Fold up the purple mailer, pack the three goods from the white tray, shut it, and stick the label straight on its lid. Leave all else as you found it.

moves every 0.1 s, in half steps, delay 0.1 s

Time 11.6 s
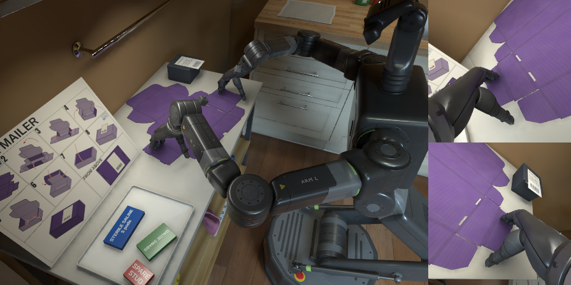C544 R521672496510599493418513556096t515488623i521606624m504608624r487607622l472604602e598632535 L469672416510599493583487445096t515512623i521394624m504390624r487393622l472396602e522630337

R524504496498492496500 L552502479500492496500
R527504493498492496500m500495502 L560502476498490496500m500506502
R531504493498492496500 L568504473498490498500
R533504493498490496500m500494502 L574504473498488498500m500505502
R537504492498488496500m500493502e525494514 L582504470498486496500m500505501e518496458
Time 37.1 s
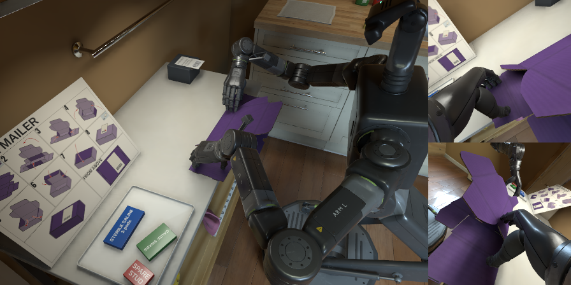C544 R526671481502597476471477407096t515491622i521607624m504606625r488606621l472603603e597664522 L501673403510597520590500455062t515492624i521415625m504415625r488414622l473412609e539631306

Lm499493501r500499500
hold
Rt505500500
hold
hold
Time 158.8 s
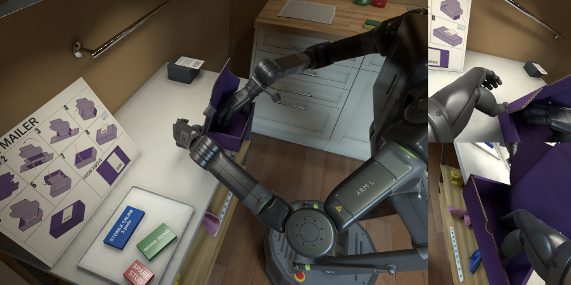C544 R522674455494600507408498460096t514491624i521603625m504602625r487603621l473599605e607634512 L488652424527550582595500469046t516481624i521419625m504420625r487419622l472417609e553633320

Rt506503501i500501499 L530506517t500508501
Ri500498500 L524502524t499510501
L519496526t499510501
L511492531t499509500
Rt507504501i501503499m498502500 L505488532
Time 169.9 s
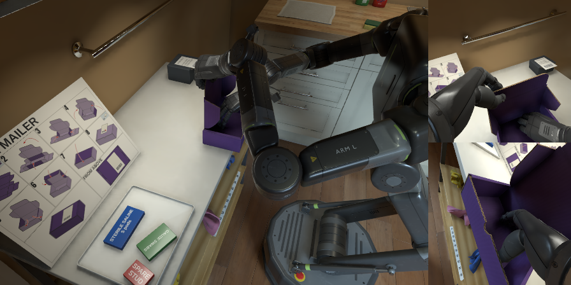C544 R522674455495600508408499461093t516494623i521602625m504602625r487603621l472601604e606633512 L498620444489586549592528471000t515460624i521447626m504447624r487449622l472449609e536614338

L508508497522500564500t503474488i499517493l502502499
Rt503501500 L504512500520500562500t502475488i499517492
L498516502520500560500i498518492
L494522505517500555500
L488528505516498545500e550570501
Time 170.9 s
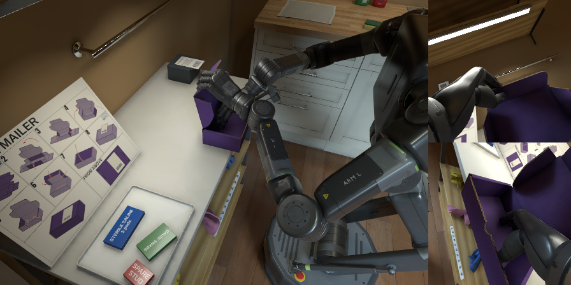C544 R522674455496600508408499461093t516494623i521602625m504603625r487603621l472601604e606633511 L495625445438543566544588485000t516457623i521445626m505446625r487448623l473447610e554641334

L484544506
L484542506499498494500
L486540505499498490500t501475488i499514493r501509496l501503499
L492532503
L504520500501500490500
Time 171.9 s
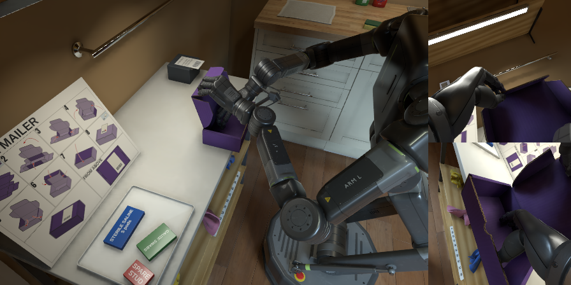C544 R522674455495600508408499461093t516494623i521602625m504602625r487603621l472601604e606634512 L499627443438544565546587484000t515460624i523448625m505446625r488445623l473447610e555641331

L541488488499500488500
Rt503501500 L533490491499500488500
L525494494499500488500i497515493r500505498l501502499
Rm500499500 L516496496
L508498499499500494500
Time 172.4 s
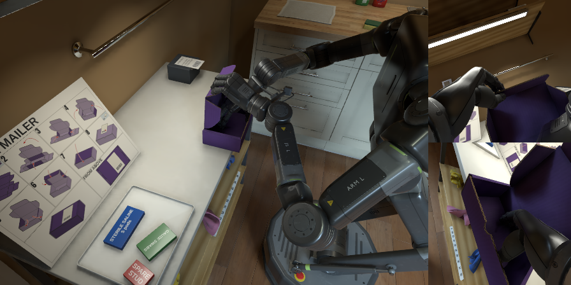C544 R522674455495600508408498461093t516494623i521602625m504602626r487603621l472601604e606634512 L508625440442549565552584483000t516460624i525449625m505447625r487447623l473448609e555639328

hold
hold
Li493515493m500505498l500501500
Rm501499500
Li493516492l501501500
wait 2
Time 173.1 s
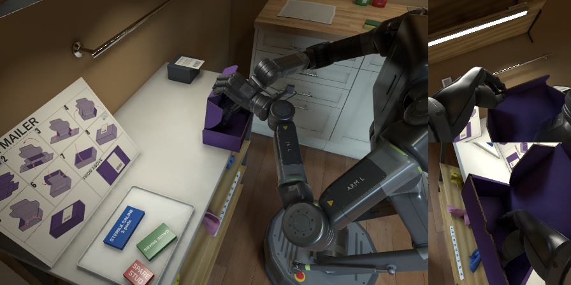C544 R522674455496600508408499461093t516494623i521602625m504603625r487603621l472601604e606634512 L508624440443550565553583483000t515461624i523449625m505447625r487447623l474448609e555639328

Rm500499501 Li498516492
Li499515493
hold
hold
Li495516492l500501499
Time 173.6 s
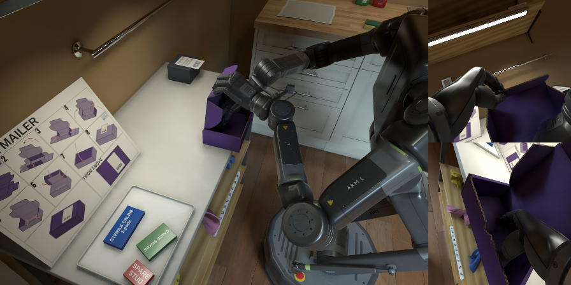C544 R522674455495600508408499461093t516494623i521602625m504602625r487603621l472601604e606634512 L508624440443551564553583482000t516461624i525449625m505448625r487447623l475448609e555639328

Li493517491m500504498
hold
Lt502472486i497516492l500500499
hold
hold
Lt503472487i499515493m500505497l500499500
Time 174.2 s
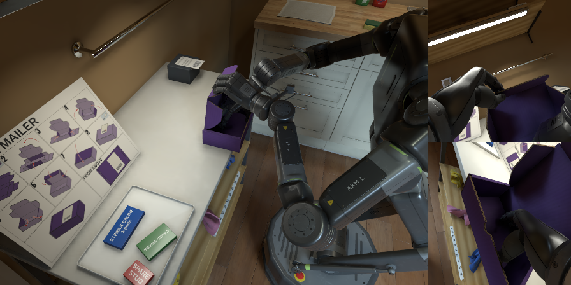C544 R522674455495600508408499461093t516494623i521602625m504602625r487603621l472601604e606634512 L508624440443550565553583482000t515460624i520448625m505447625r487447623l474447608e555639328

hold
hold
Ll499499500
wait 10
Rm499499500
hold
hold
Rm500499501
hold
hold
hold
hold
hold
hold
hold
Lt502473487i500516493r501504498
hold
hold
hold
hold
Li500517492r501504499
hold
hold
hold
hold
hold
hold
hold
hold
Rm500498500
hold
hold
hold
Rm500498501
hold
hold
hold
hold
Li499518491m500505498
hold
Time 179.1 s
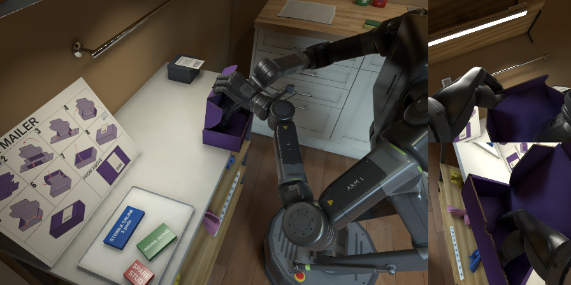C544 R522674455495600508408499461093t516494623i521602625m504602625r487603621l472601604e606634512 L508624440443550565553583483000t514460624i520448625m504446625r487446623l473445608e555639328

hold
Li497519490
Lt501476489i496517492m500504498r500503499
Lt500490496i499507497m500502499r500501500
Lt501500500i502500500m500499500r500499500
Lt501501500i501499500l500499500
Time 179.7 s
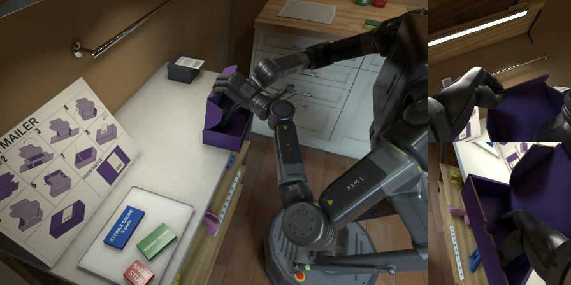C544 R522674455495600508408499461093t516494623i521602625m504602625r487603621l472601604e606634512 L508624440443550565553583483000t515461624i522448625m504446625r487446623l473445608e555639328

Lt500501500i501498500m500498500r500498500l500497500
Lt500502500i501498500m500498500r500498500l500497500
Lt500504500i501495500m500495500r501495499l500495500
Lt500510500i500488499m500490500r501489499l500491501
Lt500514500i499484499m500486500r500485499l499490501
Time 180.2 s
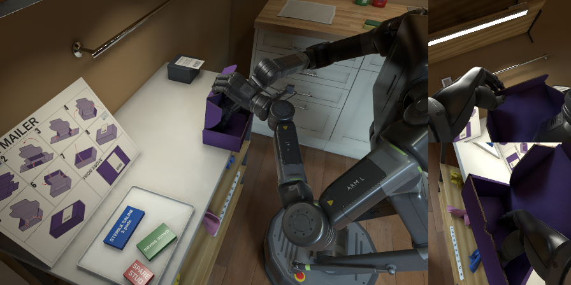C544 R522674455495600508408499461093t516494623i521602625m504602625r487603621l472601604e606634512 L508625440443551565553583483011t515466624i524440625m504440625r488440622l473439609e555639328

Lt500517500i499483500m500484500r500484499l499484501
Lt500518500i498483501m500483500r500483499l499483500
Lt500518500i498483500m500482500r500483500l499479499
Li499488500r500487500l500486499
Lr500493500
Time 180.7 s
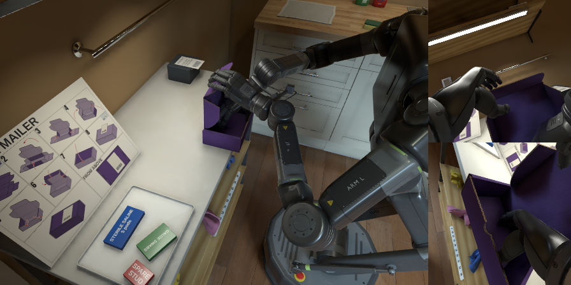C544 R522674455495600508408499461093t516494623i521602625m504602625r487603621l472601604e606634512 L508625440443551565553583483063t515492624i521414625m504414625r488413622l472411609e555639328

Li500498500
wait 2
L502498500
L504496498
R506512501 L518484482
R504508502 L535470465e503482466
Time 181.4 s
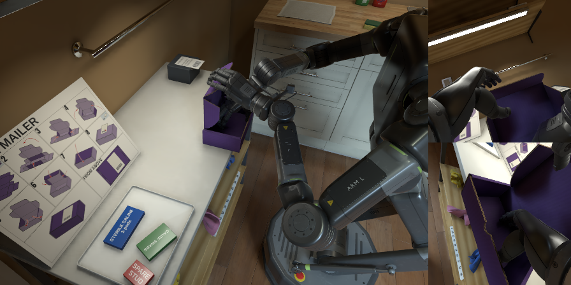C544 R522674455495600508408499461093t516494623i521602625m504602625r487603621l472601604e606634512 L509624440443551565553583483068t515495624i521412625m504412625r488411622l472410609e555639327

R502506500500502500500 L525470451498498498500e502472454
R496504500 L501480450496498496500e499464450
R486504503500504498500 L464494437489498489500e494444438
R475504508500504498500 L436500418482496480500e491418423
R465504513500504500500m499500500 L414502400475494474500e492396414
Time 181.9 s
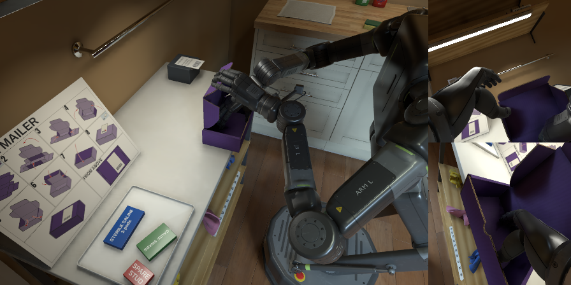C544 R520674455496600508407499463092t518494623i521602625m504600626r487603621l472601604e604633510 L509620427444556561557579479068t515495624i521412625m504412625r488411622l472410609e554628313

R461504516500504500500t500501500m499502500 L405504393473492470500e498390420
R464504518t499501500 L403506391473492470500e504394433
R467504517500504500500m499503500 L403506391471492469500
R477502514500500500500l499502499 L405506391473492468500
R485502511500496500500t498502500 L409508392473494470500
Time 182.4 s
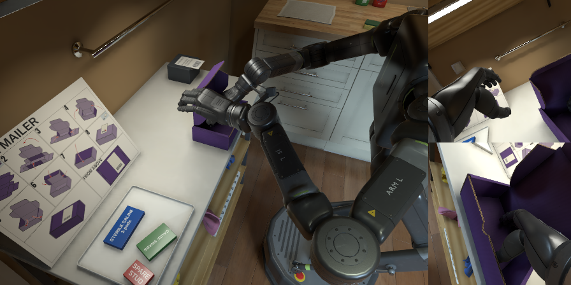C544 R512674458496600508406499466092t519494623i521602625m504601625r487603621l473600604e600632508 L486623400458580543576557468068t515495624i521412625m504412625r488411622l472410609e555604298

R495494507500480500500l499503499 L412518396475494472500
R502486504502464500500t498501501m500502501 L412526400475494472500
R506466501500460500500t498499501m501501500e494466523 L416534402475494472500
R506448501500468500500t498496501m501499500l500499500 L419540405475494474500
R504426500500478500500 L418550403475494474500
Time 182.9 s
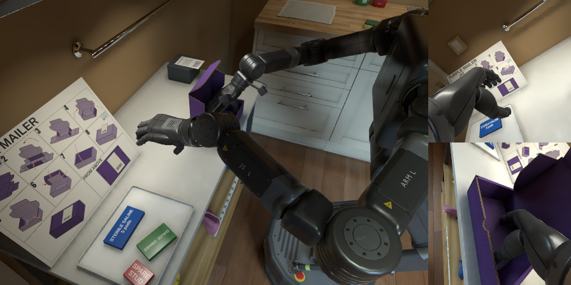C544 R511670459495600507415499447093t516495624i521602625m504604626r487603621l472603603e599626511 L465629374477595523588530464068t515495624i521412625m504412625r488411622l472410609e552597299

R508416499500484500500l500499501 L421558405475494474500
R532420501494500497500t500499500l501498501 L421562407476494476500
R569436505485518489500l501498501 L423562411476494478500
R602458518485538489500l500501500 L443548433482496484500
R614472537491552495500 L468530459487496489500
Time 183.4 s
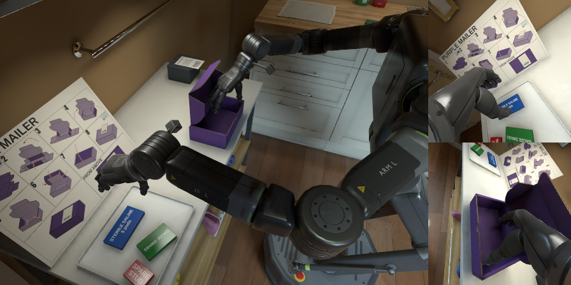C544 R519654459498600502416499446096t515491624i521602625m504603626r487603621l473600604e603621519 L446644351497600504593504464068t515495624i521412625m504412625r488411622l472410609e542599312

R609478566498562500500l500501500 L486512481
R589478592498564504500
R571474614499560506500
R556472623499552506500e600464553
R535472631500538504500
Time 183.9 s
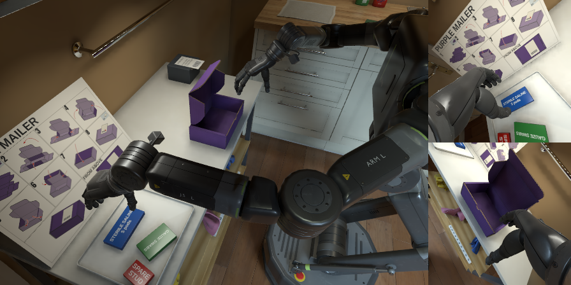C544 R541648478496600500400496492096t515491624i521602625m504603626r487603621l473601604e627619532 L443647347500600500594500466068t515495624i521412625m504412625r488411622l472410609e540599316

R513474637500528502500
R502480602500516500500
R499490548
R501496508
hold
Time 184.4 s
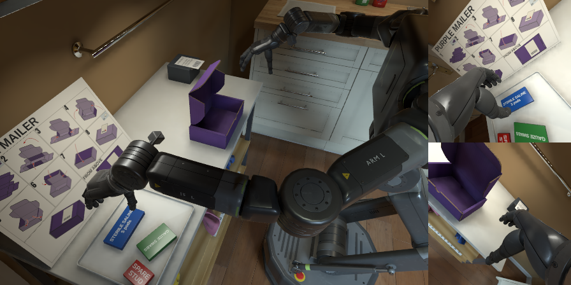C544 R543644500495600500401495509096t515491624i521602625m504603626r487603621l473601604e637612537 L443647347500600500594500466068t515495624i521412625m504412625r488411622l472410609e540599316

hold
hold
hold
L504496500
hold
hold
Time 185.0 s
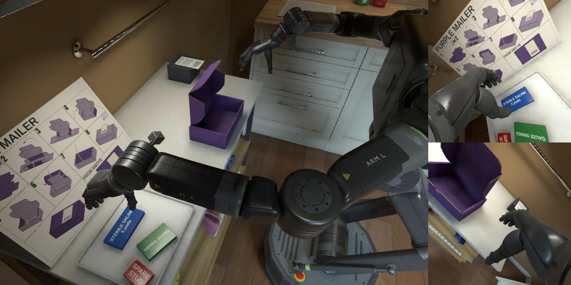C544 R543644500495600500401495509096t515491624i521602625m504603626r487603621l473601604e637612537 L443647347500600500594500466068t515495624i521412625m504412625r488411622l472410609e540599316

hold
L502540500t500501500i500499500m500499500l500499500
L502582498e499528510
L502602498
L500588498
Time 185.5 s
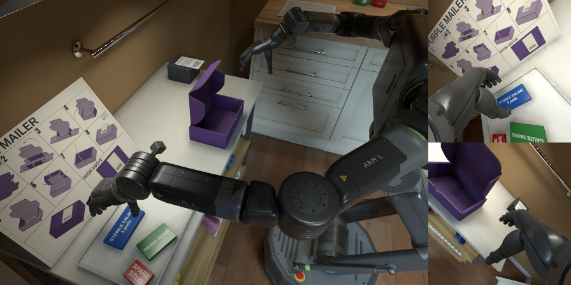C544 R543644500495600500401495509096t515491624i521602625m504603626r487603621l473601604e637612537 L443659347500600500594500466069t515495624i521411625m504411625r488411622l472410609e540603317

L500570500
L502554500
L502538502
R502498502 L504528500
L502514500
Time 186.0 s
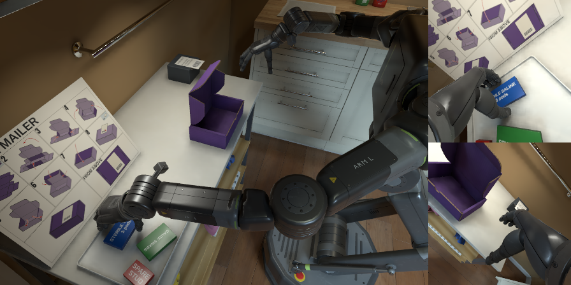C544 R543644500495600500401495509096t515491624i521602625m504603626r487603621l473601604e637612537 L443672347500600500594500466069t515495624i521411625m504411625r488411622l472410609e540609321

hold
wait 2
Lt500495500i500506500m500505500r500505500l500504500
Ll500504500
Lt500495500i500505500m500505500r500505500l500503500
Lt500495500i500505500m500505500r500505500l499499499
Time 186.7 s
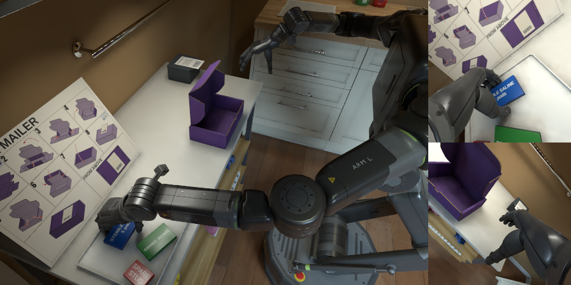C544 R543643500495600500401495509096t515491624i521602625m504603626r487603621l473601604e637612537 L443673347500600500594500466061t515491624i521416625m504415625r488415622l473416611e540610321

Li500505500m500505500r500505500l499497498
Lt500496500i500505500m500505500r500505500
Lt500496500i500505500m500505500r500505500l499492498
Lt500501500i499500500m500501500r500505500
Lt500495500i500502500r500501500
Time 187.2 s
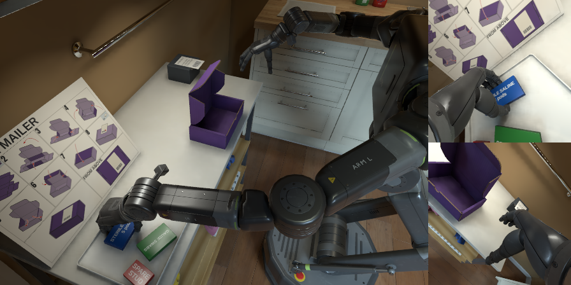C544 R543643500495600500401495509096t515491624i521602625m504603626r487603621l473601604e637612537 L443673347500600500594500466052t515489625i521421625m504421625r488422622l473414610e540610321

Lt500489499i500504500
Lt500485498i500506499m500502499r500502499
Lm500503499
L502492500i500509499m500505500
L502480500m500505500
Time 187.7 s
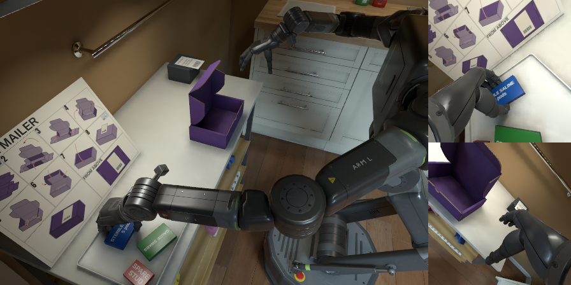C544 R543644500495600500401495509096t515491624i521602625m504603626r487603621l473601604e637612537 L443673347500600500594500466050t516486624i521421625m504421625r487422621l472410609e540610321

L502464502
L504448502t500487499i500507499
L516426517
L535404535
L560402559e521454446
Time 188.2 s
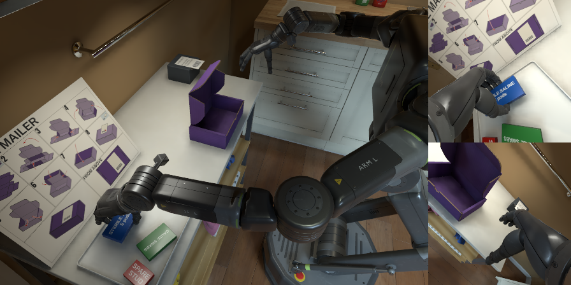C544 R543644500495600500401495509096t515491624i521602625m504603626r487603621l473601604e637612537 L446660349500600500594500466050t516487624i521422625m504422625r488422621l472410609e542604315

L577420573
L588446584
L596462595
L600474601
L602484603
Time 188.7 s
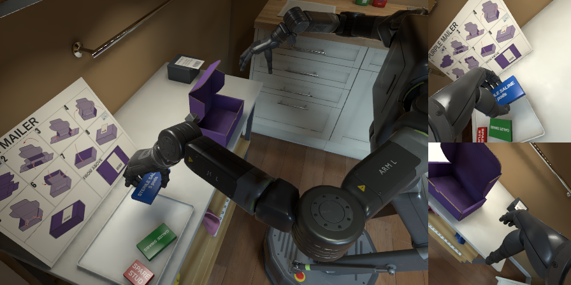C544 R543644500495600500401495509096t515491624i521602625m504603626r487603621l473601604e637612537 L466647370500600500594500466050t516487624i521422625m504422625r488422621l472410609e546599307

L604492600e495500507
L606496596
L608498594
L609502594
L606504598
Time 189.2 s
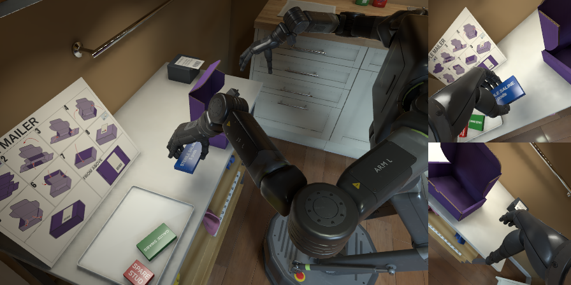C544 R543643500495600500401495509096t515491624i521602625m504603626r487603621l473601604e637612537 L491646393500600500594500466050t516487624i521422625m504422625r488422621l472410609e544601310

L598504599e468518563
L588504604e462518582
L573506612e461520596
L554512621e463524616
L533516629e468522630
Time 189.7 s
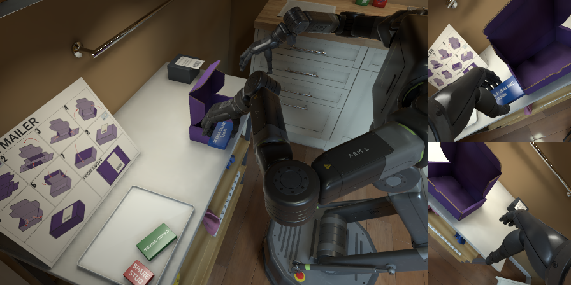C544 R543643500495600500401495509096t515491624i521602625m504603626r487603621l473601604e637612537 L511648419500600500594500466050t516487624i521422625m504422625r488422621l472410609e535606331

L516518625e478518627
L505516610e489514612
L499514591e497510591
L493512571e501506572
L491508549
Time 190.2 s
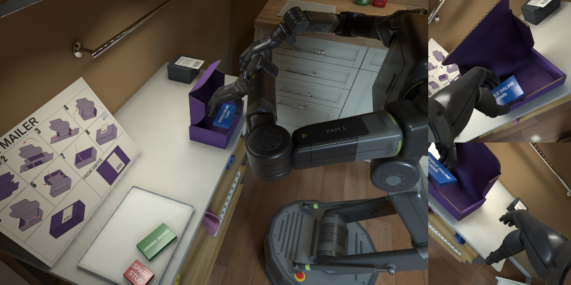C544 R543644501495600500401495509096t515491624i521602625m504603626r487603621l473601604e637612537 L512653445500600500594499466050t516487624i521422625m504422625r488422621l472410609e532609356

L492502525
hold
hold
hold
hold
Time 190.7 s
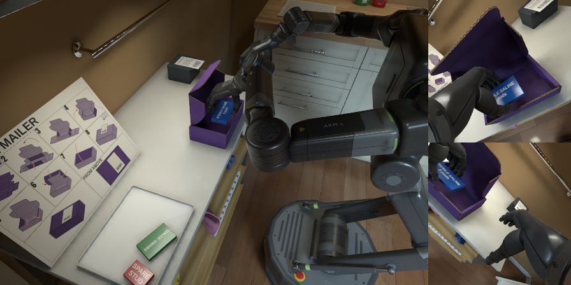C544 R543644500495600500401495509096t515491624i521602625m504603626r487603621l473601604e637612537 L511654448500600500594500466050t516487624i521422625m504422625r488422621l472410609e532609360

hold
L501500494
hold
hold
L500496498
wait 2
